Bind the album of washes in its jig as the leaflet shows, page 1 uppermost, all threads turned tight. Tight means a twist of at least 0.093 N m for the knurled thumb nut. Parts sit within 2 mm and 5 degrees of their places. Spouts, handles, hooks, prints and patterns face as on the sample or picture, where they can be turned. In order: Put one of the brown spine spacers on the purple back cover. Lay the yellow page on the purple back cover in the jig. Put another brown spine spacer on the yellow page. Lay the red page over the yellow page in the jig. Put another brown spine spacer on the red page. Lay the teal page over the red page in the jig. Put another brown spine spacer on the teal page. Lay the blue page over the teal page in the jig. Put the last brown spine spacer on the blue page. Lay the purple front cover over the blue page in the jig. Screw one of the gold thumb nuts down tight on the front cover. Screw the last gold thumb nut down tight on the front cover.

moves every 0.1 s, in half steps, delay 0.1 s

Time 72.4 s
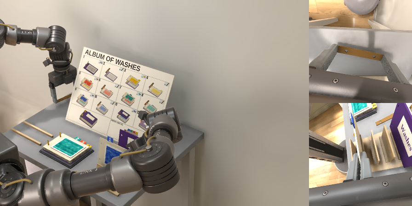C533 R469757565432568528558525578004e496697480 L400779688500600500574500568096e345693664

R505394524493504505500 L472468417500494500500
R493412522486504514500 L465486398498492501500e450480504
R476440522476506526500 L463496383498492501500e457484504
R460466520465510537500 L468500379498492501500e473478496
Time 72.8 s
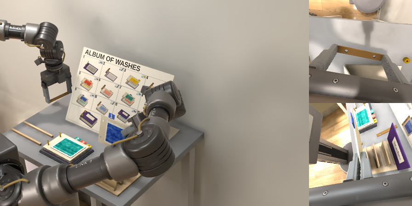C533 R470737569431567527558530575004e493688485 L395772674500600501571499571096e336688665

R445488519456514547500 L480502377498492501500e494472485
R436498518452516553500 L493502378498492501500e518472480
R433504520449518556500 L512502375498492501500
R434504519447518557500 L529502375498492501500
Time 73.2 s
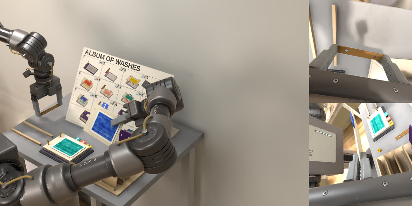C533 R460732573415550517550565557004e496696493 L391772650500600501567499574096e334683662

R435504521449518556500 L537504379498492501500
R438502522451518556500 L541504383498492501500
R443500520454516552500 L536506398498492501500e577490461
R455500517461514543500e493626498 L525508422498494501500e562492465
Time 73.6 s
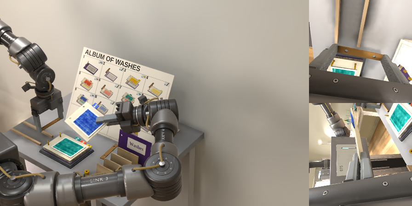C533 R447733578403521515524594523004e501725496 L397772626500600501562499578096e348680657

R466500513472510532500e489590494 L515510451
R476498509482508520500 L508508476
R488500507491504510500 L503506490
hold
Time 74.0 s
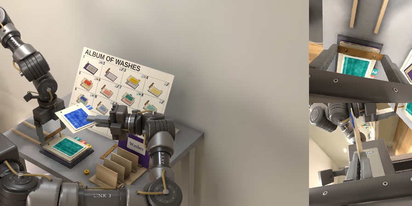C533 R440733580402501520502600502004e500744496 L401774615500600500560500580096e357679651

R500500500
hold
hold
L502500499
L504502499
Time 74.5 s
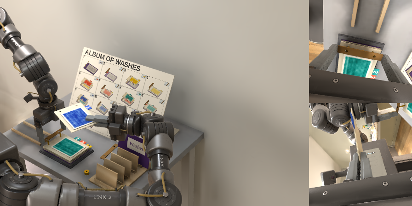C533 R439733581402500521500600500004e499745496 L401774614500600500560500580096e358680651

L506504498
L504508499
L500510500
L498510501
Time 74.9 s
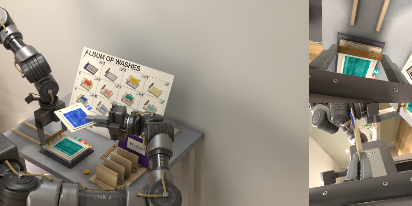C533 R439733581402500521500600500004e499745496 L402775614500600500560500580096e359680651

L500510500
L500510500
L500510500
L500510500
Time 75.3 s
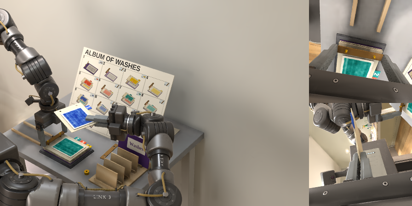C533 R439733581402500521500600500004e499745496 L402777614500600500560500580096e360682652

L500510500
L500512500
L500508500
hold
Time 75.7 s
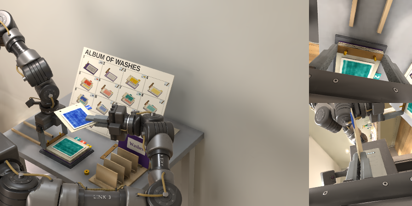C533 R439733581402500521500600500004e499745496 L402780614500600500560500580096e361683652

hold
L500500500500500500510
L500500500500500500508
hold
hold
